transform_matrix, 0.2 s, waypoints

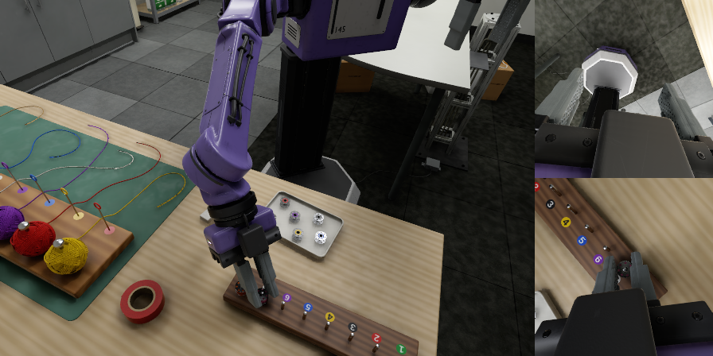R 727 -505 41, 57 12 -81, 21 -98 0, 19. L 534 -45 304, 0 0 -100, 0 -100 0, 94. Camera 938 -593 499, -67 28 -69, 35 94 4
right matrix: 0.792 0.212 0.573 0.727 0.172 -0.977 0.124 -0.505 0.586 0.000 -0.810 0.041; gripper: 0.019
left matrix: 1.000 0.001 0.000 0.534 0.001 -1.000 0.000 -0.045 0.000 0.000 -1.000 0.304; gripper: 0.094

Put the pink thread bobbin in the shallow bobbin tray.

right matrix: 0.792 0.212 0.573 0.726 0.172 -0.977 0.124 -0.505 0.586 0.001 -0.810 0.060; gripper: 0.015
left matrix: 1.000 0.001 0.001 0.534 0.001 -1.000 0.000 -0.045 0.001 0.000 -1.000 0.304
